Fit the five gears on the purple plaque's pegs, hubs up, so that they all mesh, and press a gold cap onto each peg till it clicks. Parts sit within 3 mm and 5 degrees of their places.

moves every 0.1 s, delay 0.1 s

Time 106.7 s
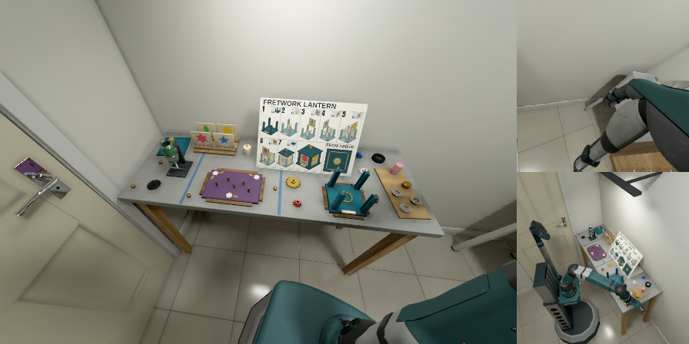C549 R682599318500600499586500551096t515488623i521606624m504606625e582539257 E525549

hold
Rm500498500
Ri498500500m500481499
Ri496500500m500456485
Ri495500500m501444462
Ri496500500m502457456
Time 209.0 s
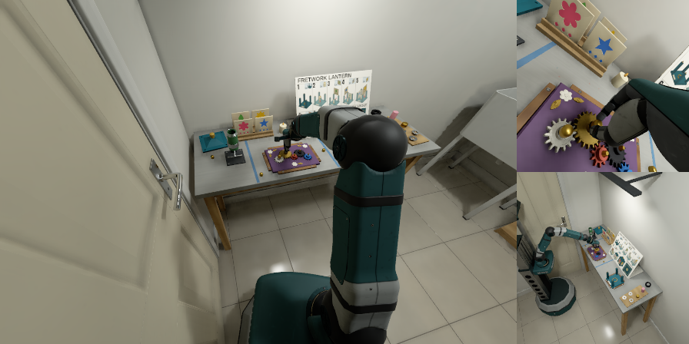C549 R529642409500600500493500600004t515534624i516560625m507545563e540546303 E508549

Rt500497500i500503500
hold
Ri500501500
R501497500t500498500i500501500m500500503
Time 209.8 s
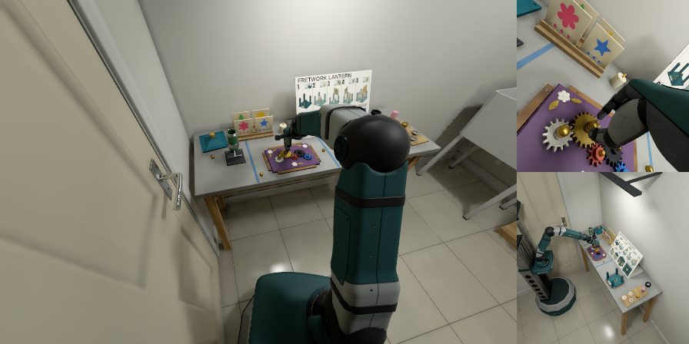C549 R529639409500600500493500600009t515529624i516564625m507543567e540546303 E508549

Rm500501503
Rm500500502
Rm500500502
Rt500504500i500496500m500500502
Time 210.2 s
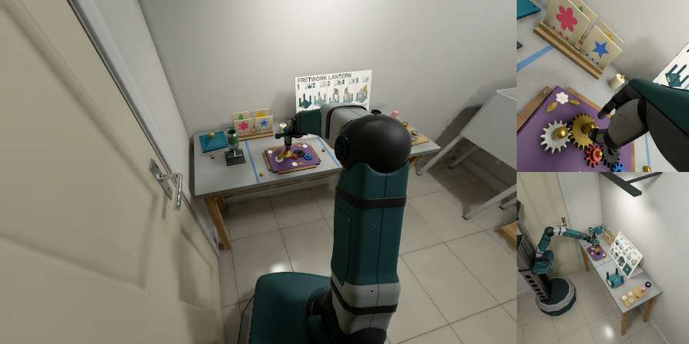C549 R529638409500600500493500600011t515529624i515565625m507543573e540546302 E508549

hold
Ri500496500
Rt500503500i500496500
Ri500496500
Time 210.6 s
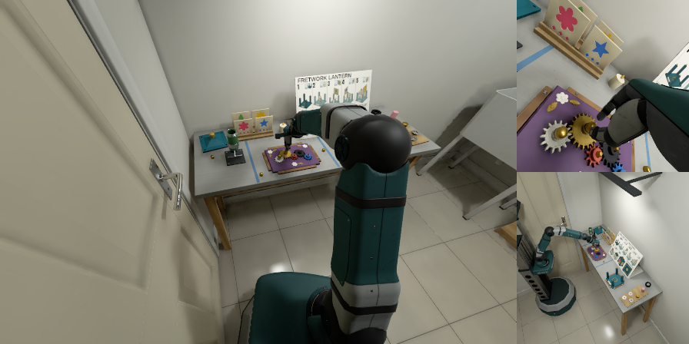C549 R529638409500600500493500600005t515533624i515561625m507544574e540546302 E508549

Rt500503500i500496500
Ri500495500
Rt500503500i500495500
Rt500503501i501495500
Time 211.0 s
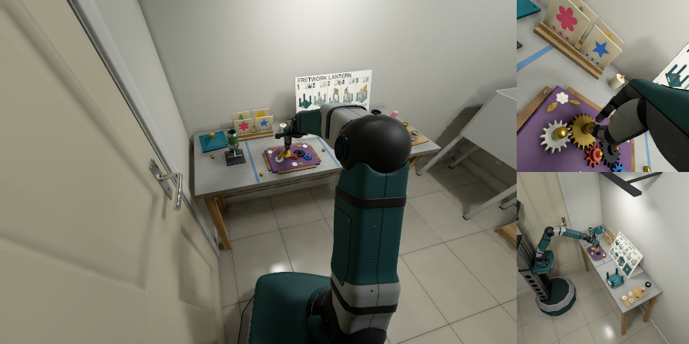C549 R529638409500600500493500600000t515535624i516557626m507544574e540546302 E508549

Rt500498501i501495500
Rt501503499i501495498
Rt501511497i502488496m500500497
R500501499t502518494i503484493
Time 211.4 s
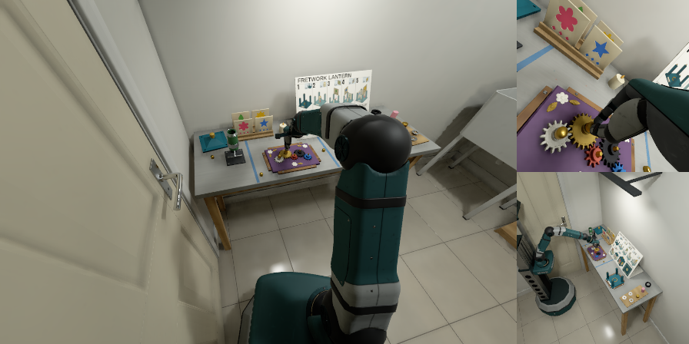C549 R529638409500600500493500600000t516538624i517550624m507544574e540546302 E508549

R500505499t501515495i502487495m500500497
R500508500t501505498i501495498m500500497
R500509501t500501499i500499500m500500497
R501510500m500500497
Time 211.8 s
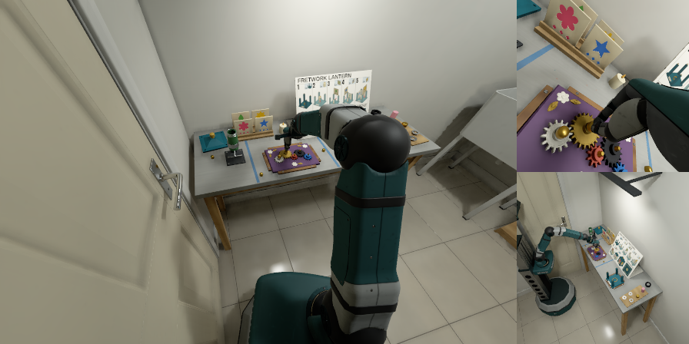C549 R529639409500600500493500600000t515539624i517549625m507544570e540546303 E508549

Rt500502499i501500500m500500497
Rt501506498i501497499m500500499
R501509499499500500500m500500501
hold
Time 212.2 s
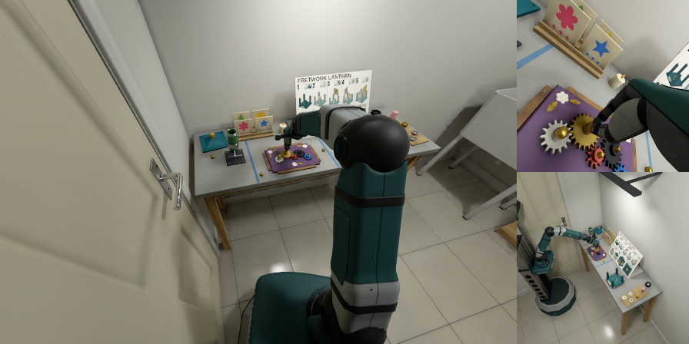C549 R529640410500600501493499600000t515538624i518548625m507544568e540546303 E508549

R500509498
Rt501507499i500497499
R500511498
hold
hold
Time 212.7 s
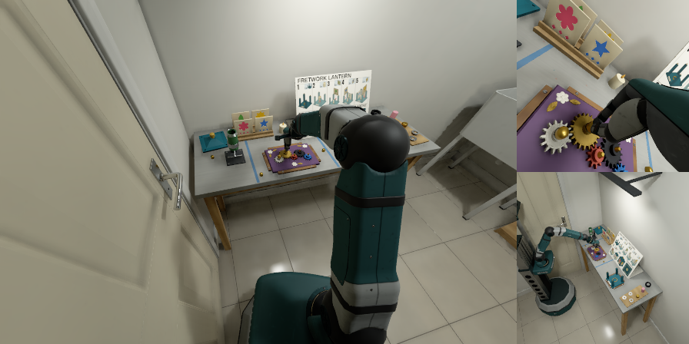C549 R529640410500600502493498600000t515538625i517548625m507544569e540546303 E508549

hold
hold
R501513499
R501514499
hold
hold
Rm500500501
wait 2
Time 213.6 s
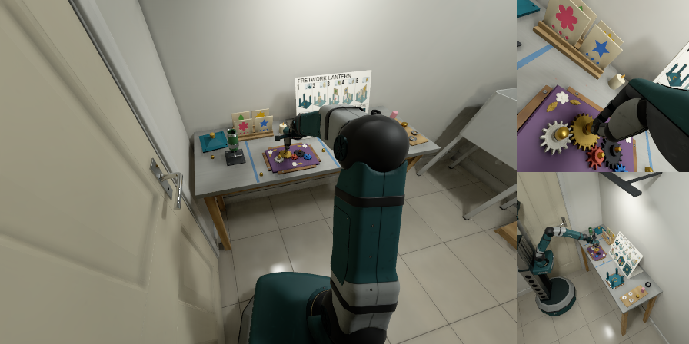C549 R529640410500600502494498600000t515537625i517548624m507544569e540546304 E508549

R501512498t501505498i500499499
R501510498t501500499i499506501m500500502
R500508499t501493500i498517502m500500504
R500504499t501492500i498519502m499500505
R501496499t500493500i497522501
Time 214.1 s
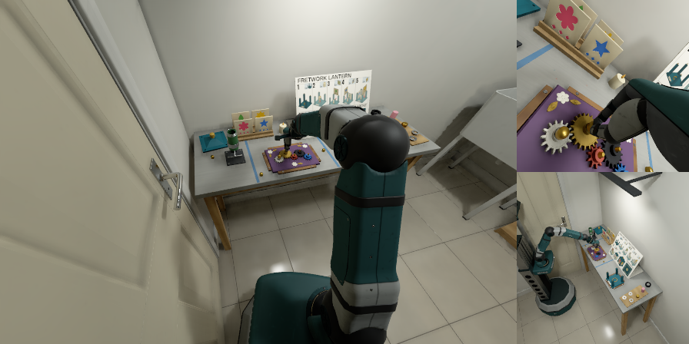C549 R529640409500600501493499600003t515533624i516557626m507544573e540546303 E508549

R501485499i499515498
R501483499i500504499
R500491500i500498500
Ri500496501
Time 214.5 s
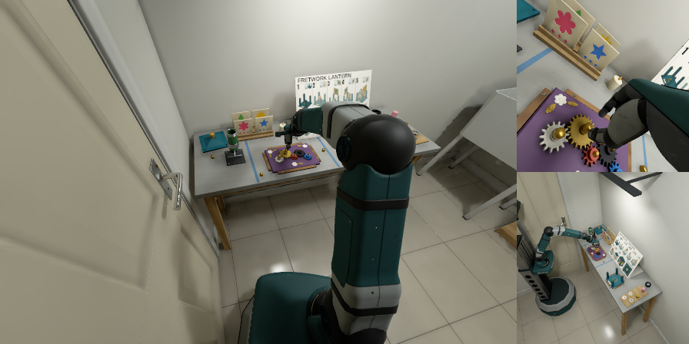C549 R529635409500600500493500600013t515529624i515569625m506544575e540545301 E508549

hold
hold
hold
R500506500
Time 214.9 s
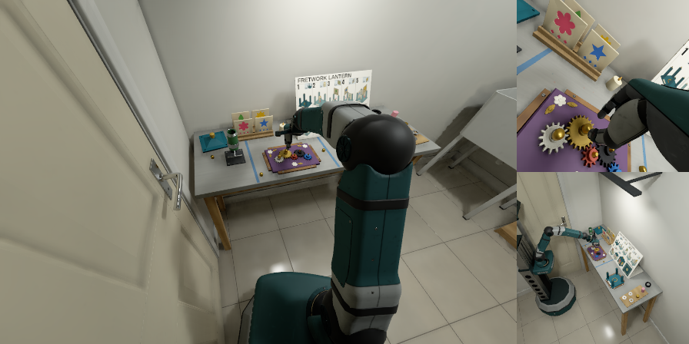C549 R529635409500600500493500600012t515528624i515566626m506544575e540545301 E508549

R500510499t500504500i500494500
R500508499
R500503500t500504500i500494500
Rt500504500i501493500
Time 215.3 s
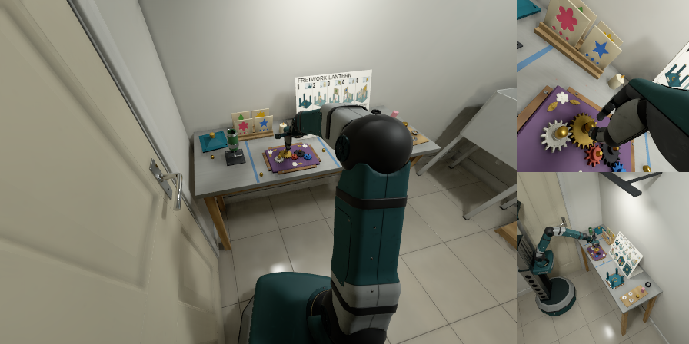C549 R529638409500600500493500600006t515531624i516561626m506544575e540545302 E508549

Rt500504500i501494500
Rt500504500i501493500
Rt500504500i501494499
Rt500504500
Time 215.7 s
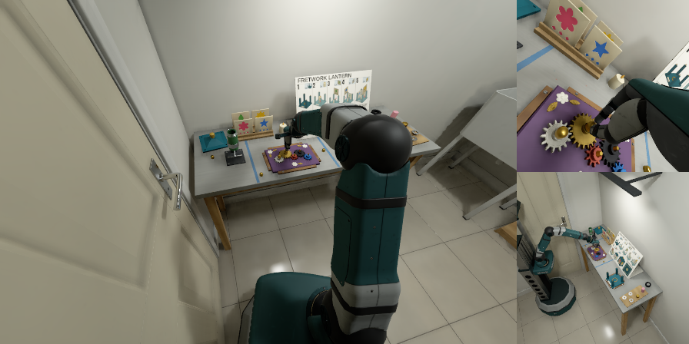C549 R529638409500600500493500600000t515536624i516555626m506544575e540545302 E508549

Rt500504500
R500503500t500505500
R500506500t500505500
R500509500t500504499i500496499m500500499
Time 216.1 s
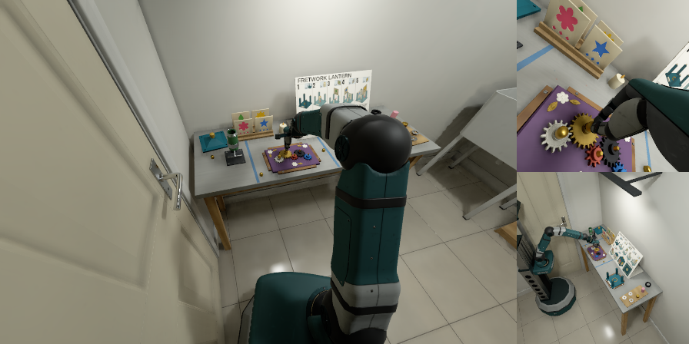C549 R529639409500600500493500600000t515540625i517552625m506544575e540546302 E508549

R500509500t500505498i500494498m501500497
Rt501507497i501492497
Rm500500497
Ri501493498m500500497
hold
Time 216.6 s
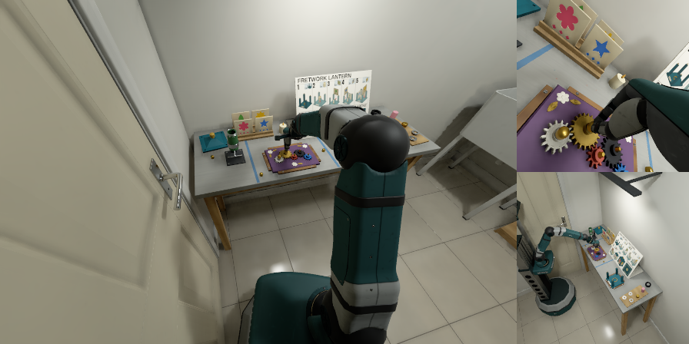C549 R529640410500600501493499600000t515540624i517551625m506544571e540546303 E508549

R501508499
R501509499
R501510499
R500511499
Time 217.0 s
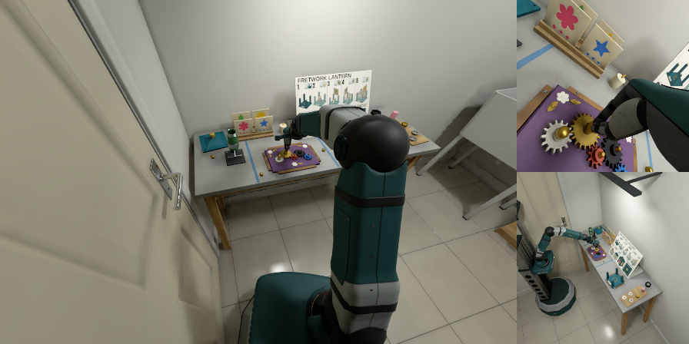C549 R529640410500600501493499600000t515540624i517550625m506544569e540546303 E508549

hold
hold
R501512498
R501513498
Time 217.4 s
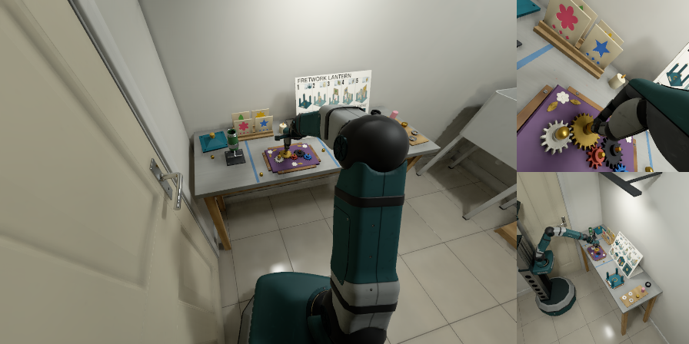C549 R529640410500600502493498600000t515539624i517550625m506544569e540546303 E508549

hold
hold
hold
R500512499t501506498i501496498
R500510499t501499499i500504500m500500502
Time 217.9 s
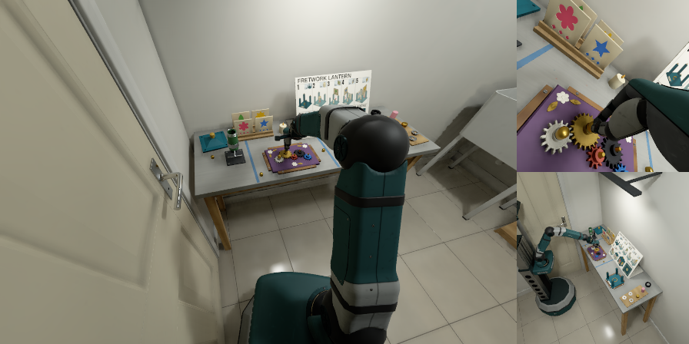C549 R529640410500600502493498600000t515539624i517550625m506544569e540546304 E508549

R501508498t500492500i498512501m500500504
R501504498t500490500i497518502m500500505
R500495498t500489500i497521500
R500486500t500494500i498516498
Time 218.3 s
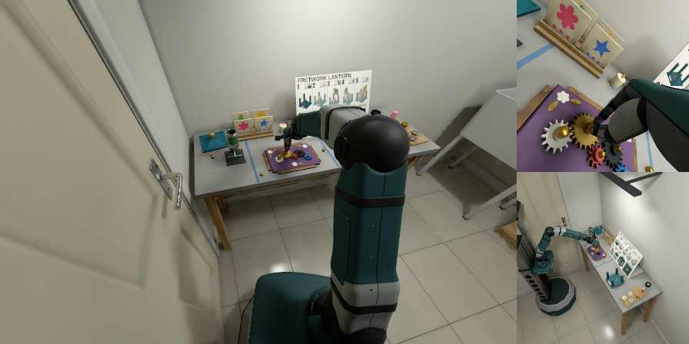C549 R529640409500600500493500600005t515532624i515560626m506544574e540546303 E508549

R500484500i500505498
R500491500i500498500
Rt500501500i500496501
hold
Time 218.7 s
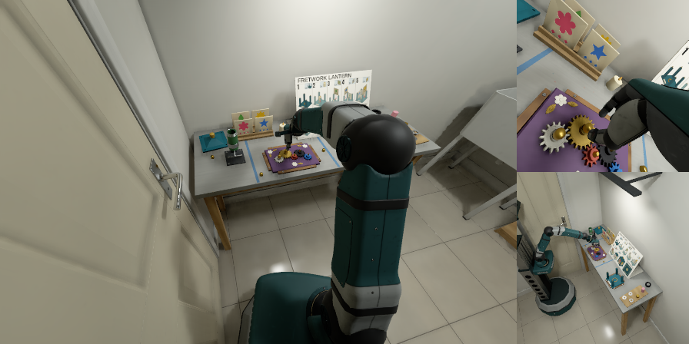C549 R529635409500600500493500600014t515527624i515569625m506544575e540545301 E508549

hold
Ri500499500
hold
R500505500
R500510500t500504500i500495500
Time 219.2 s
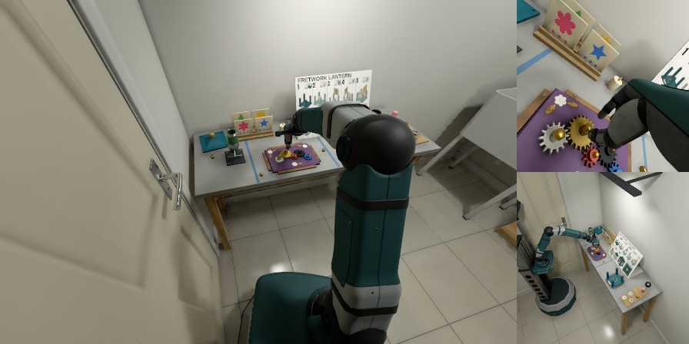C549 R529636409500600500493500600011t515528624i515566625m506544575e540545301 E508549

hold
R500503500t500504500i500495500
Rt500504500i501495500
Rt500504500i501495500
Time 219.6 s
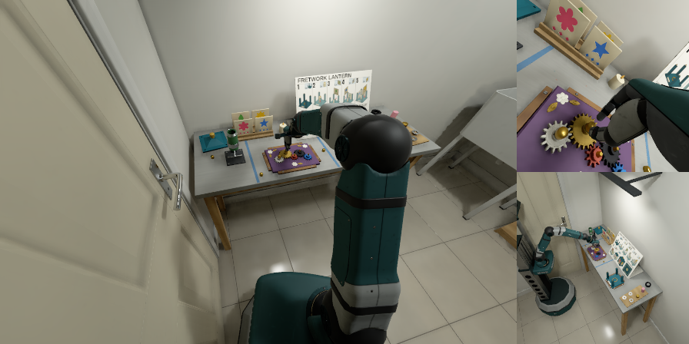C549 R529638409500600500493500600004t515533624i515560626m506544575e540545302 E508549

Rt500504500i501495500
Rt500504500i500495500
Rt500504500i500495500
Rt500504500i500495500
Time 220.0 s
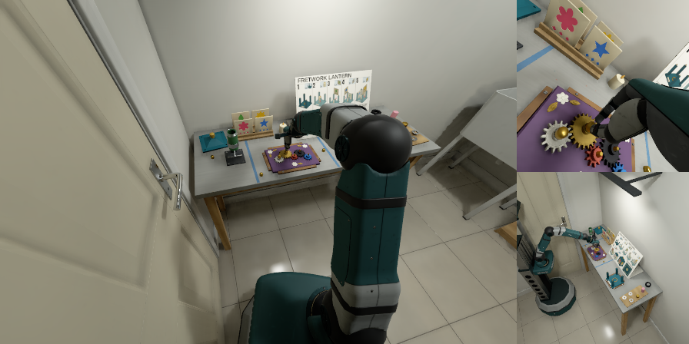C549 R529638409500600500493500600000t515537624i516555626m506544575e540545302 E508549

Rt500504500
Rt500504500
R501503500t500502499i501496499
R501507500t501508497i502490496m500500498
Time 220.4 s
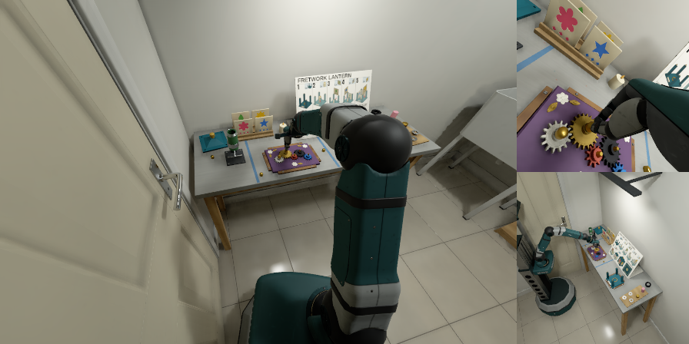C549 R529638409500600500493500600000t515540625i516553626m506544575e540545302 E508549

R500509500t500504498i501494498m500500497
R500509500t500504499m500500497
Rt501507498i501492497m500500497
R500508499t501507498m500500497
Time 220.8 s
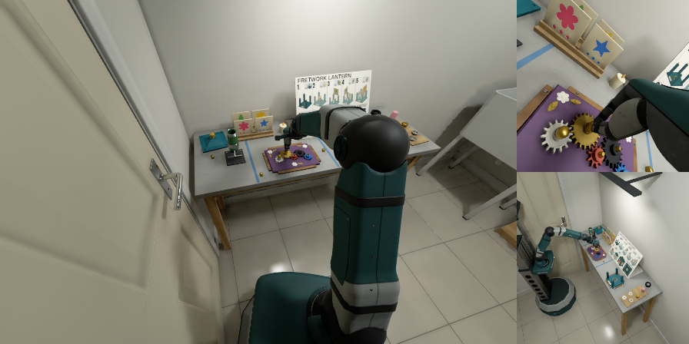C549 R529640410500600501493499600000t515540624i517551625m506544572e540546303 E508549

hold
hold
R500509499
R500510499
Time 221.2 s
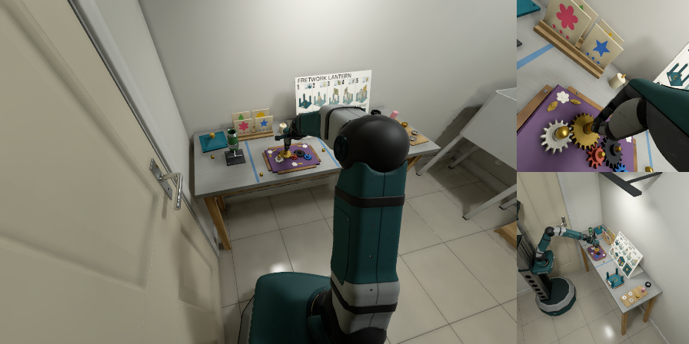C549 R529640410500600501493499600000t515540624i517551625m506544569e540546303 E508549

hold
hold
hold
R500512498
R500513498
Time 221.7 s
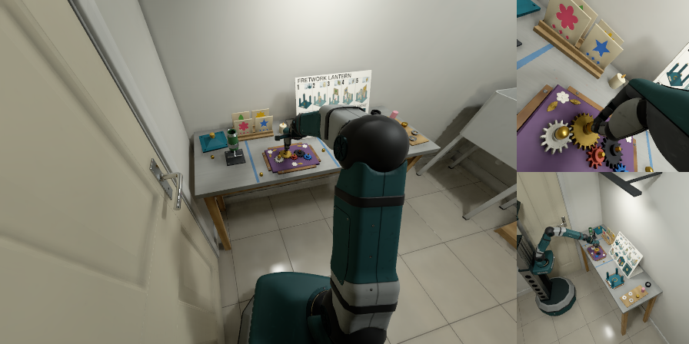C549 R529640410500600501493499600000t515540624i517551625m506544569e540546303 E508549

hold
hold
hold
R500511499t501505498i501494498m500500501
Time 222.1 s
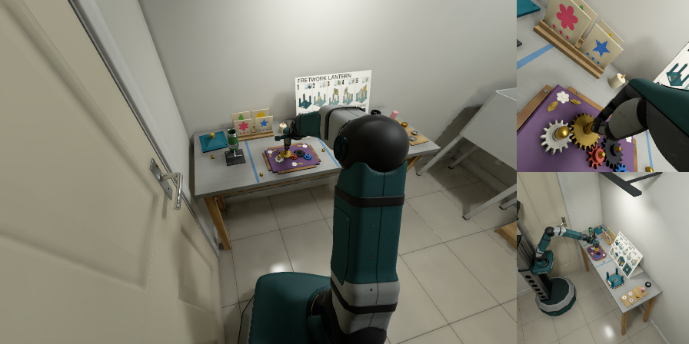C549 R529640410500600502493498600000t515540624i517551625m506544569e540546304 E508549

R500509499t501498500i500502500m500500502
R500507499t501491500i499511500m500500504
R500504499t500489500i498515500m500500504
R500494499t500488500i498516500
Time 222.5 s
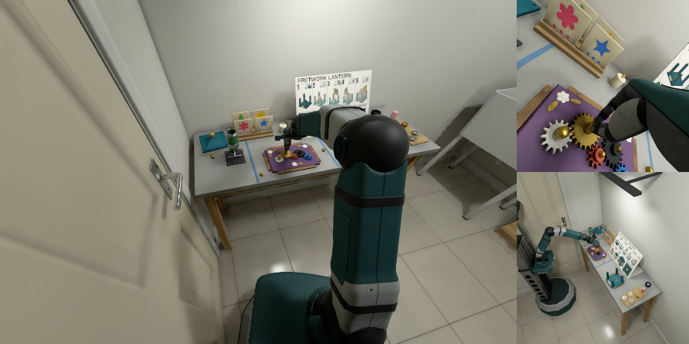C549 R529640410500600501493499600000t515537624i517553624m506544572e540546303 E508549

R500484499t500491500i498513500
R500483499t500497500i499504500
R500492500i500499501
R500499501t500501501
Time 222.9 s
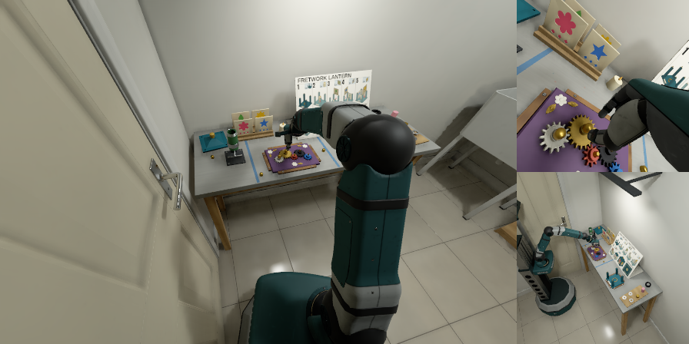C549 R529635409500600500493500600014t515527624i515568625m507544574e540545301 E508549

hold
Rt500501500
hold
R500498500
R500491500
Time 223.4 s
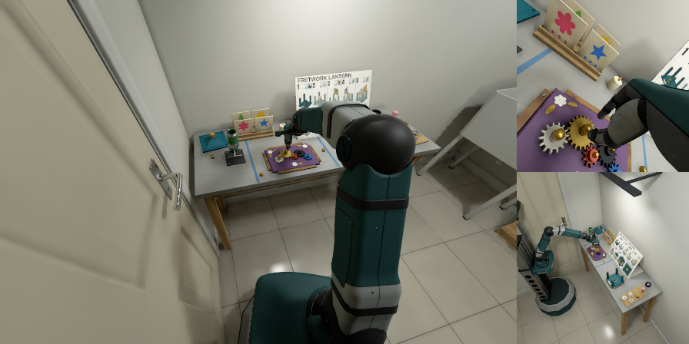C549 R529635409500600500493500600012t515528624i515566626m507544574e540545301 E508549

R499482499t500497500i500503499
R494478493500499500500
R487479486500497500500
R477489477500495500500i500501500
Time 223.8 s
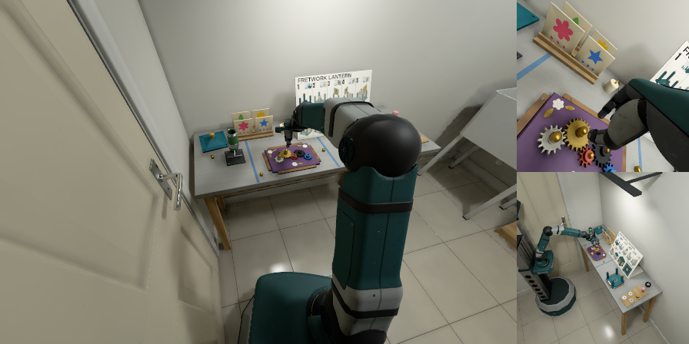C549 R527628407500600500492500600015t515526624i515568625m507544574e539542296 E508549

R469499469500494500500
R465503465500493500500
R463502464499492500500
R463503464499491500500
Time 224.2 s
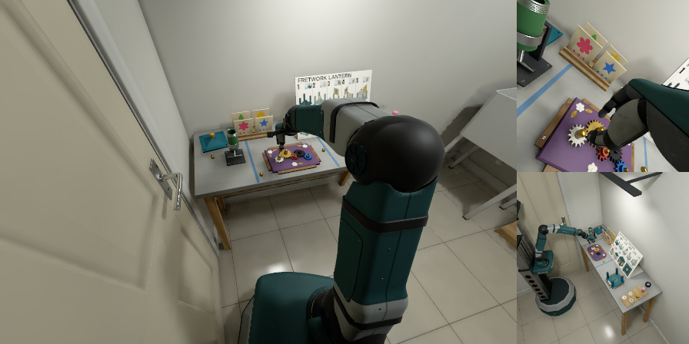C549 R517627397500600501485499599016t515525624i515568625m507544574e538538289 E508549

R464506465500492500500
R470514471500493500500
R476523478499495500500
R484526486499497500500
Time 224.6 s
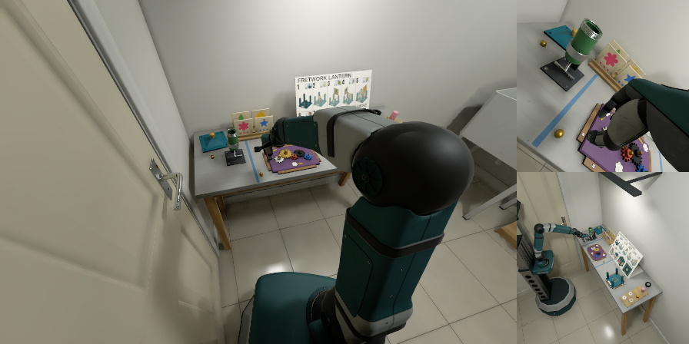C549 R504630383500600501473499596016t515525624i515568625m507544574e535535282 E508549

R490523492500498500500
R495515496500499500500
R497510498
hold
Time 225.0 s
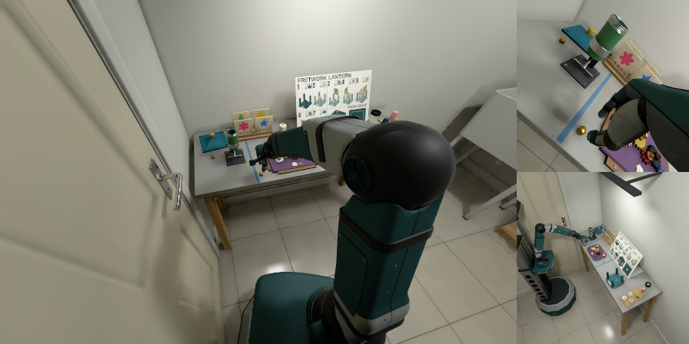C549 R500640379500600500470500595016t515525624i515568625m507544574e533536284 E508549

hold
hold
R500508500t500502500
R500516500t501506499i501496499m500500499
